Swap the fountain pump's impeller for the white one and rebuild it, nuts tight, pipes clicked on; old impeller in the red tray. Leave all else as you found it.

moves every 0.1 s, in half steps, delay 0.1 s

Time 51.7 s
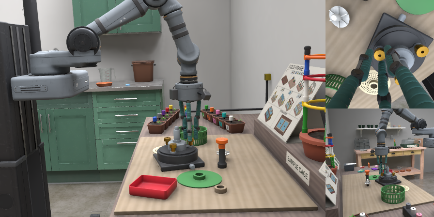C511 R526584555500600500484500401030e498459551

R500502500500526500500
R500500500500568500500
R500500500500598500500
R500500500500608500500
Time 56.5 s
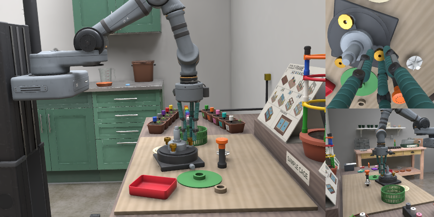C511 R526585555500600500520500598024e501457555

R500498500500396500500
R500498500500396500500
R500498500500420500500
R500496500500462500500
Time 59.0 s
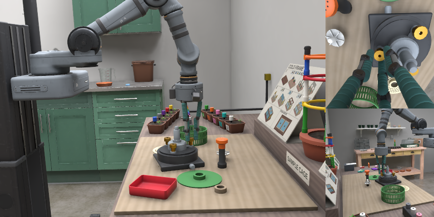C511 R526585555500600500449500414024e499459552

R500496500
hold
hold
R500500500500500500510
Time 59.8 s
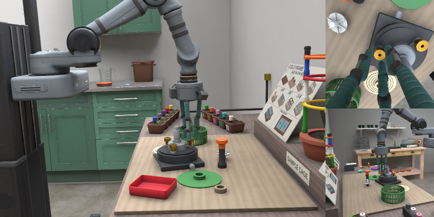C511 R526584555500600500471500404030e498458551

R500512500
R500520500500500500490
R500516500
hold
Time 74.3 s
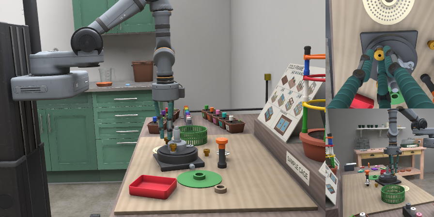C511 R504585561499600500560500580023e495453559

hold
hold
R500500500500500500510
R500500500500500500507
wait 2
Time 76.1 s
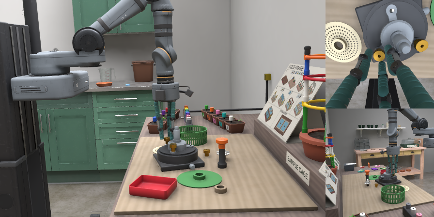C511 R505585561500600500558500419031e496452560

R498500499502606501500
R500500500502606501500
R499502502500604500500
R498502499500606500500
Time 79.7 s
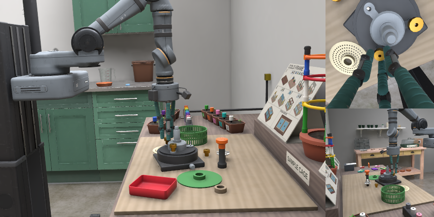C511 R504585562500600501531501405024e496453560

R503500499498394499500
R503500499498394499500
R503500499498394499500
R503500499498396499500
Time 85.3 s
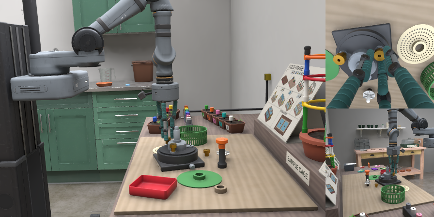C511 R504585561500600500420500559024e496453560

R501502498500388500500
R501502498500390500500
R501502498497388501500
R501502498497388501500
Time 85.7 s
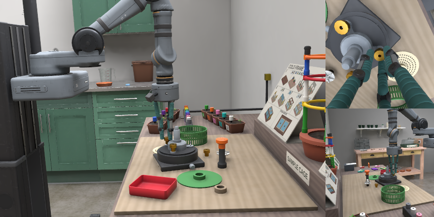C511 R504585561500600501402500482024e496453560

R501500498500388500500
R501500498500388500500
R501500498500390500500
R501500498500390500500
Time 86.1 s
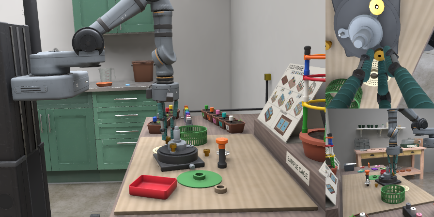C511 R504585561500600500447500415024e496453560

R501500498498392499500
R503500499498392499500
R503500499500392500500
R503500499498392499500
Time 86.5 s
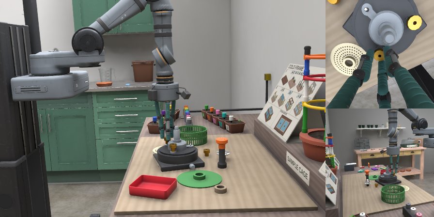C511 R504585562500600500527500404024e496453560

R503500499498394499500
R503500497500394500500
R503500499500392500500
R503500499498394499500
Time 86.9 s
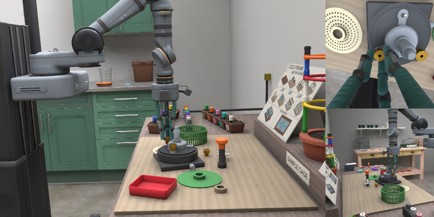C511 R504585562500600500589500454024e496453560

R503500499498394499500
R504500499500392500500
R504500499500392500500
R504500499499392497500
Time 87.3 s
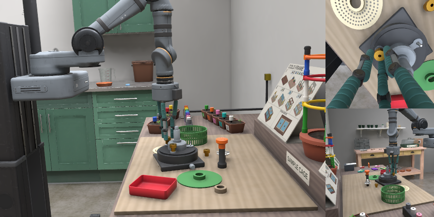C511 R504585561500600500594500534024e496453560

R504500499499394497500
R504500499498394499500
R504500499498402499500
R504500499501444498500
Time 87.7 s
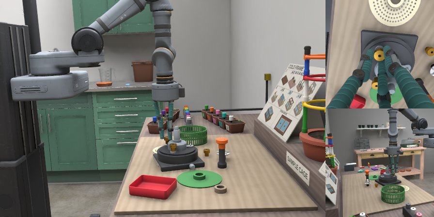C511 R504585561500600500541500591024e496453560

R504500499501482498500
hold
hold
R504500499498502499510
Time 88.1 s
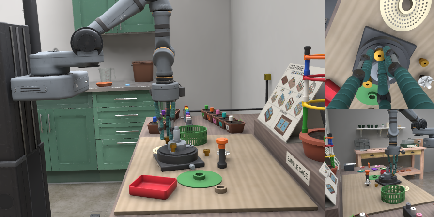C511 R504585561500600500524500597024e495453559

R504500499500502500506
hold
hold
R500500500501512498500
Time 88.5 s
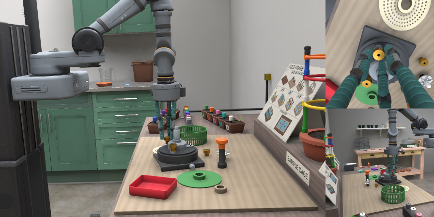C511 R505585561500600500524500597030e496453559

R500500500501548498500
R500500500500584500500
R500500500500600500500
R499500502500602500500
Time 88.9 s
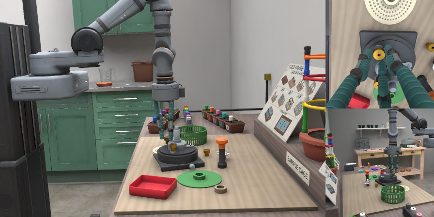C511 R504585561500600500563500578030e495453560

R500500500500600500500
R500500500502600501500
R500500500502602501500
R500500500500600500500
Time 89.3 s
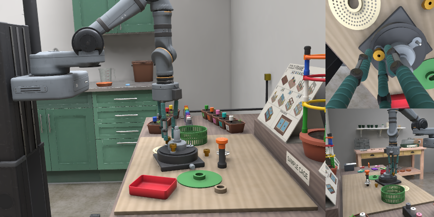C511 R504585561500600500599500512030e496453560

R500500500500602500500
R500500500500602500500
R500500500500600500500
R498500499500600500500
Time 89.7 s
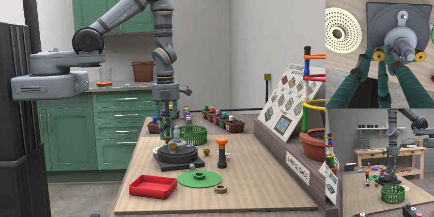C511 R504585561500600500579500439030e496452560

R498502499500600500500
R500502500500600500500
R500500500500600500500
R500500500500600500500
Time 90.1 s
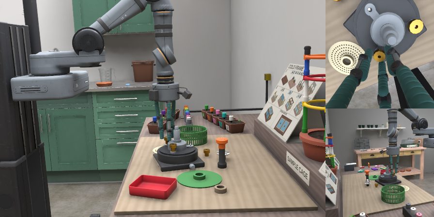C511 R505585561500600500515500401030e496453560

R499500502500602500500
R498500499501602498500
R498500499501600498500
R498500499502600501500
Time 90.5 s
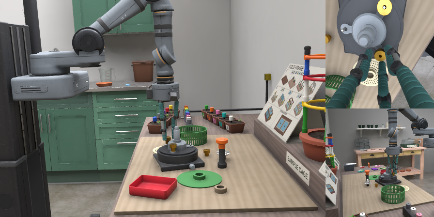C511 R505585561500600500441500419030e496453560

R499502502502600501500
R501502503500590500489
R499502497500554500500
hold
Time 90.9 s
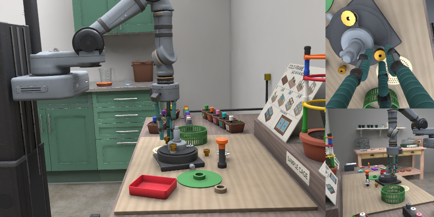C511 R505585562500600500403500475029e496453560

R500502500
R500502500500490500500
R501500498500452500500
R501500498500412500500
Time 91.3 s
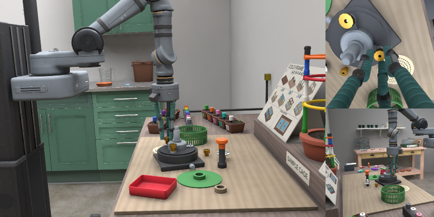C511 R504585561500600500404500471024e496453560

R501500498500396500500
R501500498498396499500
R501500498498396499500
R503500499500396500500
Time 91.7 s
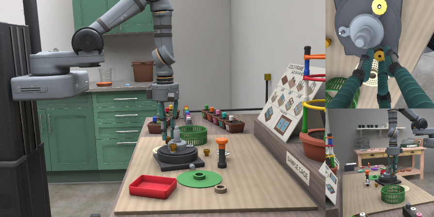C511 R504585562500600500451501413024e496453560

R503500499498398499500
R503500499498398499500
R503500499500398500500
R503500499500398500500
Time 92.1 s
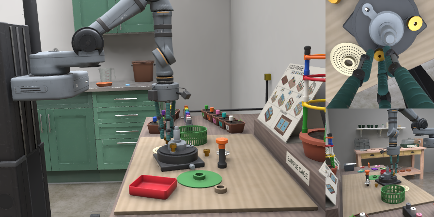C511 R504585561500600500527500404024e496453560

R503500499498396499500
R503500499498398499500
R503500499498398499500
R503500499498398499500
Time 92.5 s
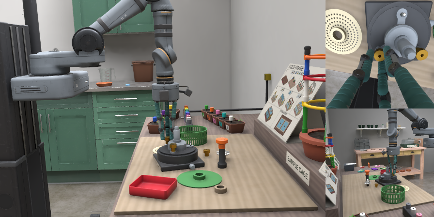C511 R504585561500600500587500451024e496453560

R503498499501398498500
R504498499501408498500
R504496499500444500500
R504496499
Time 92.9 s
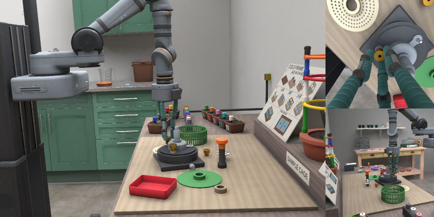C511 R504585561500600501598500520024e495453560

hold
R503498499499502497500
hold
hold
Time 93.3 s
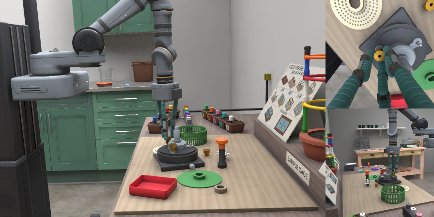C511 R504584561500600500597500523024e496452560

hold
R504502499500502500510
R504504499500510500506
R502502501500546500500
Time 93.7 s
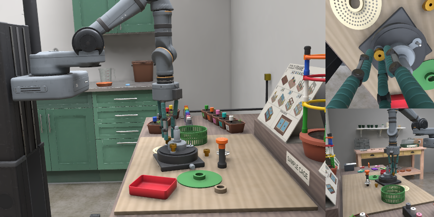C511 R504585561500600500598500522029e496452560

R500500500500586500500
R498500499500602500500
R498500499500606500500
R500500500500606500500
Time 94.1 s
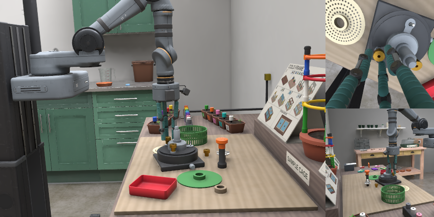C511 R505585561500600500592500461030e496453560

R500500500500606500500
R498500499500604500500
R498500499500604500500
R498500499500604500500
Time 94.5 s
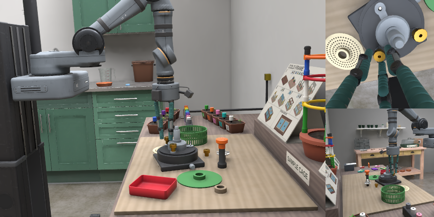C511 R505585561500600500535500406030e496453560

R499502502500604500500
R499502502500604500500
R500500500500606500500
R500500500502606501500
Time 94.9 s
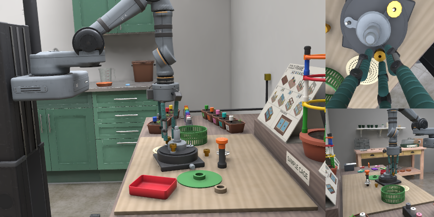C511 R505585561500600500458500409030e496453560

R498500499502606501500
R498500499500604500500
R498500499500604500500
R500500500500604500500
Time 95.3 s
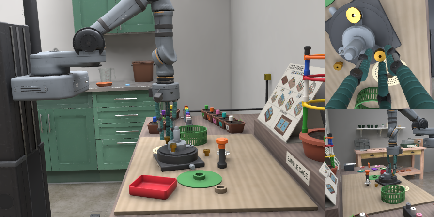C511 R505585561500600500405500468030e496453560

R499500502500604500500
R499502502500604500500
R498502499500604500500
R498500499500606500500
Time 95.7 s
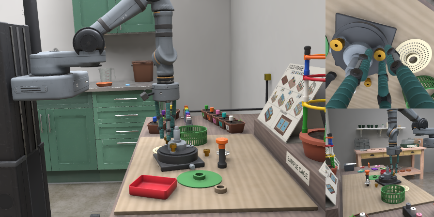C511 R505585561500600500411500545030e496453560

R498500499500604500500
R500500500500606500500
R499502502500606500500
R500500500500604500500
